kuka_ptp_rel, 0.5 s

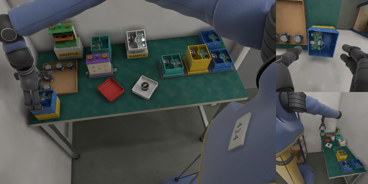R joints 73 38 -84 87 -76 -17 22, 861 -229 154, 14 5 -99, -39 92 -1, 112, tips 0 -68 177, 15 66 178, -15 66 178. Torso joints 892. Base. Camera 287 126 980, 15 -50 -85, -96 -27 -1

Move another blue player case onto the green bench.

PTP_REL {A1 0.76, A2 -0.17, A3 -1.98, A4 -0.29, A5 1.41, A6 0.65, A7 0.11}
GRIP(112.2)
